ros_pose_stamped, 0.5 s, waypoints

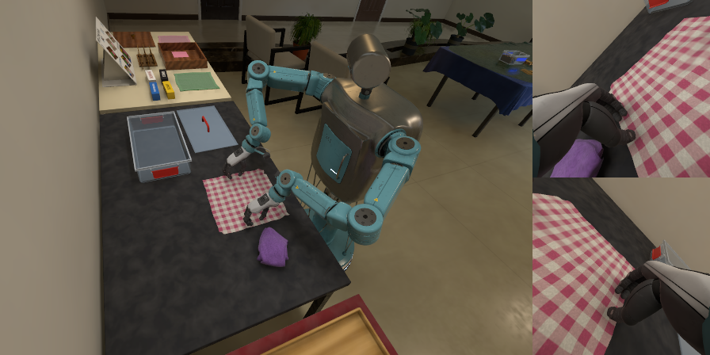R 531 -131 16, 0 0 -100, 100 -1 0, 29, tips 15 25 124, 21 69 126, 4 69 125. L 533 123 17, 0 0 -100, -100 0 0, 29, tips 15 -24 125, 21 -69 125, 4 -69 125. Base. Camera 837 677 850, -36 -62 -69, -91 39 12
right_pose: {position: {x: 0.5306, y: -0.1306, z: 0.0163}, orientation: {x: 0.709, y: 0.705, z: -0.002, w: 0.000}}
right_gripper: {position: 0.0288}
right_thumb: {thumb_x: 0.0153, thumb_y: 0.0250, thumb_z: 0.1242}
right_index: {index_x: 0.0212, index_y: 0.0690, index_z: 0.1257}
right_middle: {middle_x: 0.0041, middle_y: 0.0686, middle_z: 0.1252}
left_pose: {position: {x: 0.5329, y: 0.1233, z: 0.0168}, orientation: {x: 0.709, y: -0.705, z: 0.000, w: 0.001}}
left_gripper: {position: 0.0294}
left_thumb: {thumb_x: 0.0151, thumb_y: -0.0245, thumb_z: 0.1246}
left_index: {index_x: 0.0211, index_y: -0.0691, index_z: 0.1251}
left_middle: {middle_x: 0.0043, middle_y: -0.0686, middle_z: 0.1254}
base: {forward: 0.0000, left: 0.0000, turn_left: 0.000}

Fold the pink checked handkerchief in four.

right_pose: {position: {x: 0.5304, y: -0.1316, z: 0.0115}, orientation: {x: 0.709, y: 0.705, z: 0.003, w: -0.002}}
right_gripper: {position: 0.0201}
right_thumb: {thumb_x: 0.0152, thumb_y: 0.0290, thumb_z: 0.1241}
right_index: {index_x: 0.0211, index_y: 0.0629, index_z: 0.1256}
right_middle: {middle_x: 0.0041, middle_y: 0.0635, middle_z: 0.1252}
left_pose: {position: {x: 0.5331, y: 0.1232, z: 0.0110}, orientation: {x: 0.706, y: -0.708, z: 0.001, w: 0.000}}
left_gripper: {position: 0.0203}
left_thumb: {thumb_x: 0.0156, thumb_y: -0.0305, thumb_z: 0.1245}
left_index: {index_x: 0.0211, index_y: -0.0651, index_z: 0.1251}
left_middle: {middle_x: 0.0043, middle_y: -0.0646, middle_z: 0.1251}
base: {forward: 0.0000, left: -0.0001, turn_left: 0.000}
